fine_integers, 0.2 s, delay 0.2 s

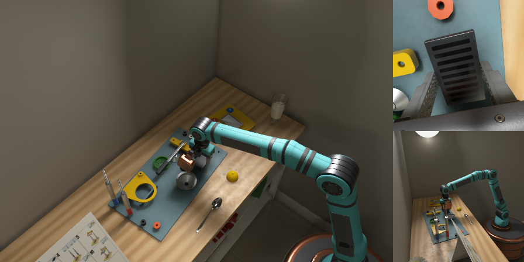R 739 368 52, 0 0 -100, -90 -45 0, 57. Base. Camera -30 823 1347, 56 -31 -77, -49 -87 0
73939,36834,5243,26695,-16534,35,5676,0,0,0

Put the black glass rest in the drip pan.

77985,28364,8488,20726,-23084,983,4405,0,0,0
